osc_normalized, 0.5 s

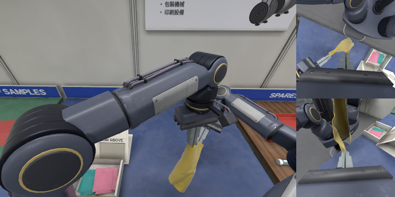R 398 -206 1029, -62 50 -60, 63 78 0, 2. L 319 -135 1154, -12 -3 -99, -28 96 1, 1. Base. Camera 60 -2 1511, 80 0 -61, 0 -100 0

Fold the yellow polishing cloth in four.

[0.112, -0.116, 0.039, -0.106, -0.126, -0.013, 1.00, 0.046, -0.058, -0.056, 0.022, -0.055, 0.497, 1.00, 0.000, 0.000, 0.000]
